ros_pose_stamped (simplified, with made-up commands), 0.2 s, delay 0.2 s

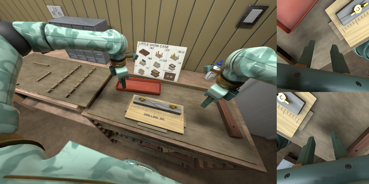R 458 -209 168, 1 -1 -100, 78 -63 2, 34. L 457 207 170, 0 -1 -100, -78 -63 0, 34. Base. Head 17 50. Camera 142 23 524, 61 19 -77, 29 -96 0
right_pose: {position: {x: 0.4582, y: -0.2086, z: 0.1680}, orientation: {x: 0.902, y: 0.431, z: 0.001, w: 0.008}}
right_gripper: {position: 0.0340}
left_pose: {position: {x: 0.4569, y: 0.2069, z: 0.1703}, orientation: {x: 0.903, y: -0.430, z: 0.001, w: 0.003}}
left_gripper: {position: 0.0338}
base: {forward: 0.0000, left: 0.0000, turn_left: 0.000}
head: {pan: 0.297, tilt: 0.873}

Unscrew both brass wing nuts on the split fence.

right_pose: {position: {x: 0.4555, y: -0.1360, z: 0.1449}, orientation: {x: 0.825, y: 0.565, z: 0.001, w: 0.003}}
left_pose: {position: {x: 0.4543, y: 0.1453, z: 0.1440}, orientation: {x: 0.828, y: -0.560, z: 0.001, w: 0.005}}
base: {forward: 0.0000, left: -0.0002, turn_left: 0.000}
